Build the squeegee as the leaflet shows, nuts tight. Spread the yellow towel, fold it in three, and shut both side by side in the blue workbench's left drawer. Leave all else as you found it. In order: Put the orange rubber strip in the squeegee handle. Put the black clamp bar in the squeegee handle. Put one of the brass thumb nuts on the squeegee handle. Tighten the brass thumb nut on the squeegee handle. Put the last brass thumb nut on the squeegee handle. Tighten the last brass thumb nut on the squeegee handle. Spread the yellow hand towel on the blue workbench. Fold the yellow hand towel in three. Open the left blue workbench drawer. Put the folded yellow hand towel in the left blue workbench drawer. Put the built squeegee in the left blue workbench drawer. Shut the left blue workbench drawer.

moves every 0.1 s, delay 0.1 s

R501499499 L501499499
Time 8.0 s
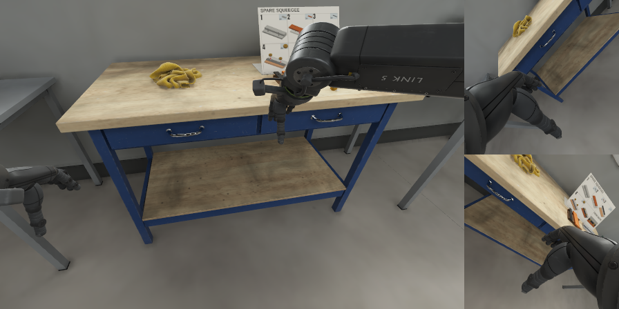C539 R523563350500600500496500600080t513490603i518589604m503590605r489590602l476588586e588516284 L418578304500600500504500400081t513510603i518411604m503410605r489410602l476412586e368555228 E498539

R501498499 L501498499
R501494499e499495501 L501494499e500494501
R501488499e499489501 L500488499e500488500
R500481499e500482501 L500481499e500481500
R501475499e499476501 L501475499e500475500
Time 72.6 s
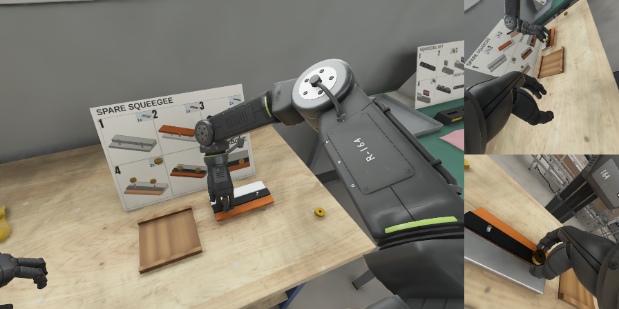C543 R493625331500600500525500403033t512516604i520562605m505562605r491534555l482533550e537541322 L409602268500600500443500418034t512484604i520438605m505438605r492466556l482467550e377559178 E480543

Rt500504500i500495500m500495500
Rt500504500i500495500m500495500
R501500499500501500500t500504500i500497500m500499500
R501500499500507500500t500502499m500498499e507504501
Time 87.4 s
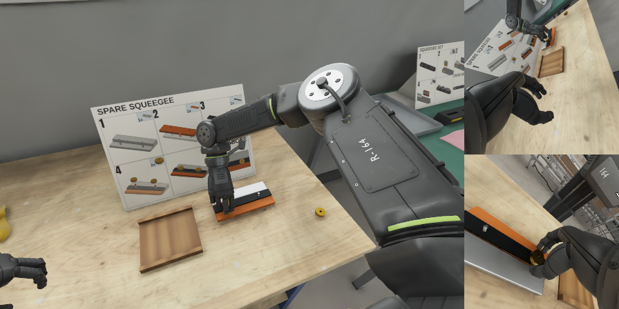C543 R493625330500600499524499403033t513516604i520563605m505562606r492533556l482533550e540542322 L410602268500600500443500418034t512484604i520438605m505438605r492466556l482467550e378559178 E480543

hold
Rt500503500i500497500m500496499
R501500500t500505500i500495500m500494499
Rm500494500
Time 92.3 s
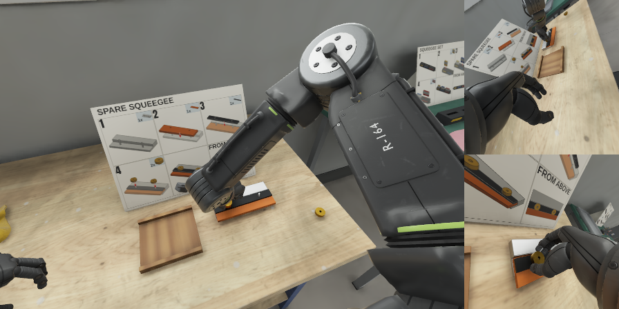C543 R494624330500600500536500593026t512519605i520557605m505558606r491536547l482535543e538528319 L410602268500600500443500418034t512484604i520438605m505438605r492466556l482467550e378560178 E480543

R502494498500433501500t500498500m500503500r500498505l501498504e586527500
R502496499500432501500r500499504l500499502e591538494
R503498500501431501500l501498503e585539487
R503499501501431501500r500500502e568532484
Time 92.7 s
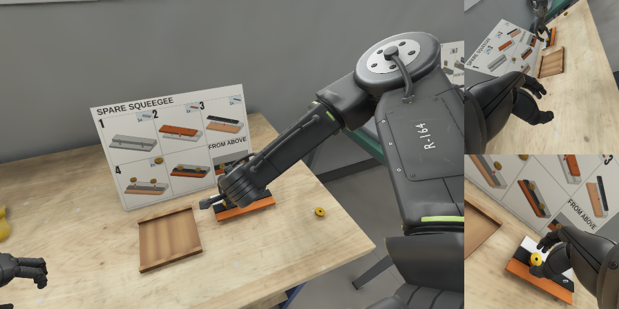C543 R493622330501600498464502593034t512516605i520562605m505563605r492534552l482533546e562532319 L409602268500600500443500418034t512484604i520438605m505438605r492466556l482467550e377560178 E480543

R503499501501438502500r500500502l501499502e545519486
R501498502501451503500
R500498501501463503500r500500502l500500501
R500498501500471502500e484472500
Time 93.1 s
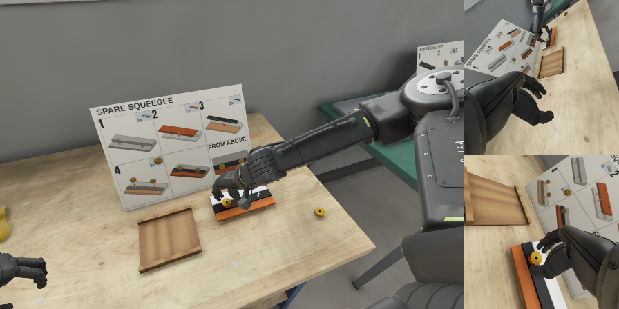C543 R494622329502600499412502547034t512516605i520562605m505563606r492533554l482532549e578540315 L409602268500600500443500418034t512484604i520438605m505438605r492466556l482467550e377560178 E480543

R500498501500474501500e480471501
R500498502501473501500l500501501
R500499502501468501500e511530502
R501499500500462501500
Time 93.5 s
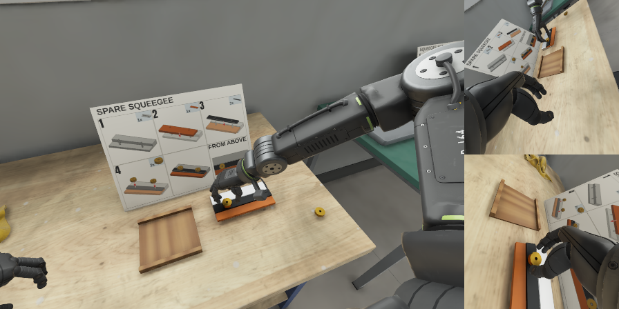C543 R494622330501600500401501517034t512516605i520562605m505563606r492533555l482532549e574532315 L409602268500600500443500418034t512484604i520438605m505438605r492466556l482467550e377559178 E480543

R502499499499455501500
R503498499499446501500
R501498499499439501500e478533512
R499499498499434501500e462523516
